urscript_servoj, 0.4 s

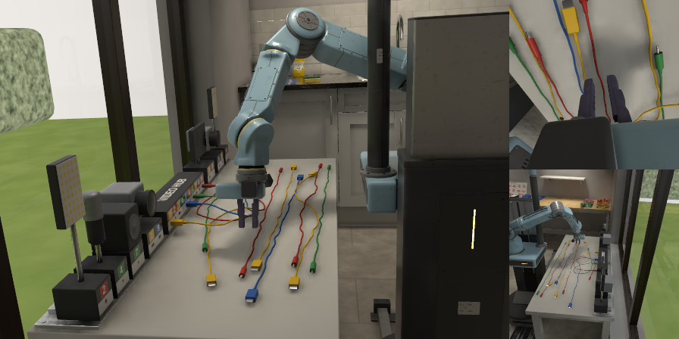R joints -94 61 43 96 -61 41 -31, -267 471 70, -22 1 -98, 1 100 1, 18. Torso joints 519. Base. Camera -1290 292 469, 95 16 -26, 15 -99 -6
servoj([-1.6444, 1.0690, 0.7591, 1.6680, -1.0585, 0.7140, -0.5365])
rq_move(192)
set_torso([0.519])
set_base([0.000, 0.000, 0.0000])

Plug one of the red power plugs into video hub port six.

servoj([-1.6456, 1.0701, 0.7589, 1.6656, -1.0583, 0.7163, -0.5381])
set_base([-0.087, 0.001, 0.0001])
